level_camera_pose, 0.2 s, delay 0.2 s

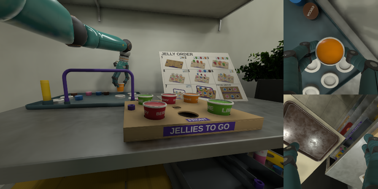R 371 -121 1, 0 100 0, -73 0 68, 126, tips 0 -75 146, 12 74 147, -12 74 147. L -140 44 672, -20 97 15, 61 0 79, 41, tips 0 29 145, 12 -29 146, -12 -29 147. Base. Head 43 9. Camera 120, 0 16 99, 100 0 0
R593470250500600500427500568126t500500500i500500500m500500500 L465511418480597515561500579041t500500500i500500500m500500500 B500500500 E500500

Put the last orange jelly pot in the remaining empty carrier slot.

L476495405480597515561500579027t500488497i500509498m500510498
